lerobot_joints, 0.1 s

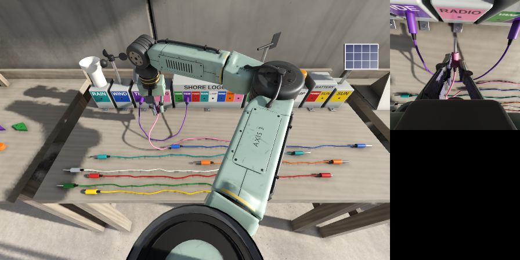R joints 34 101 -89 101 96 -86 64, 741 147 84, 11 1 -99, 5 -100 0, 13. Torso joints 620. Base. Head 0 50. Camera 233 0 564, 64 0 -77, 0 -100 0
{"j1.pos": 34.4, "j2.pos": 101.3, "j3.pos": -89.2, "j4.pos": 100.5, "j5.pos": 95.7, "j6.pos": -85.8, "j7.pos": 63.6, "grip.pos": 11, "t1.pos": 619.5, "forward.pos": 0.0, "left.pos": 0.0, "turn_left.pos": 0.0, "pan.pos": -0.1, "tilt.pos": 50.4}

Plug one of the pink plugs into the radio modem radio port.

{"j1.pos": 33.1, "j2.pos": 101.2, "j3.pos": -91.1, "j4.pos": 97.1, "j5.pos": 94.9, "j6.pos": -84.5, "j7.pos": 63.7, "grip.pos": 0, "t1.pos": 618.1, "forward.pos": 0.1, "left.pos": 0.0, "turn_left.pos": 0.0, "pan.pos": -0.1, "tilt.pos": 50.4}
